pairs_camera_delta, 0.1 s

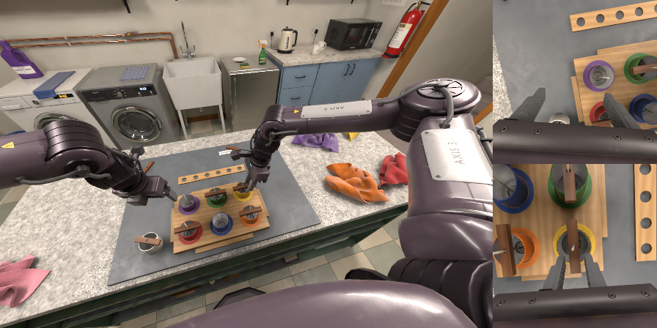R 11 78 637, -25 71 66, -28 -70 65, 29. L -276 106 521, 0 46 89, 100 -1 0, 90. Base. Camera 599, 0 -68 -73

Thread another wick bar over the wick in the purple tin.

R: position x=+0 y=-17 z=-17 | L: position x=-15 y=-10 z=+18 rotation rx=+0.4 ry=+0.7 rz=+0.7 grip=-40 | base forward=+0 left=+0 turn_left=+0.0
